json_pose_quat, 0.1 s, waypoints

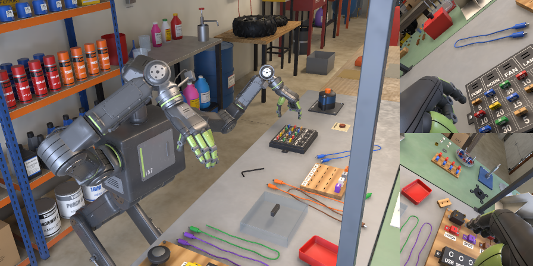R 420 -142 1185, 0 0 -100, 100 0 0, 96, tips 15 -12 123, 21 106 124, 4 106 125, -13 107 122, -28 104 102. L 234 682 947, 4 2 -100, -96 -26 -4, 49, tips 15 -4 123, 16 -92 126, 6 -44 74, -10 -40 66, -21 -39 60. Base. Camera 1031 -797 1676, -61 67 -44, 76 65 -5
{"right": {"position": [0.420, -0.142, 1.185], "rotation": [0.000, 0.707, 0.707, -0.001], "gripper": 0.096, "thumb": [0.015, -0.012, 0.123], "index": [0.021, 0.106, 0.124], "middle": [0.004, 0.106, 0.125], "ring": [-0.013, 0.107, 0.122], "little": [-0.028, 0.104, 0.102]}, "left": {"position": [0.234, 0.682, 0.947], "rotation": [0.018, -0.794, 0.607, -0.009], "gripper": 0.049, "thumb": [0.015, -0.004, 0.123], "index": [0.016, -0.092, 0.126], "middle": [0.006, -0.044, 0.074], "ring": [-0.010, -0.040, 0.066], "little": [-0.021, -0.039, 0.060]}, "base": [0.000, 0.000, 0.000]}

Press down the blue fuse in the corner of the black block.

{"right": {"rotation": [0.000, 0.707, 0.707, 0.000]}, "left": {"position": [0.233, 0.682, 0.945], "rotation": [0.014, -0.795, 0.606, -0.005], "gripper": 0.035, "thumb": [0.016, -0.014, 0.109], "index": [0.016, -0.081, 0.111], "middle": [0.006, -0.043, 0.074], "ring": [-0.010, -0.040, 0.065]}}
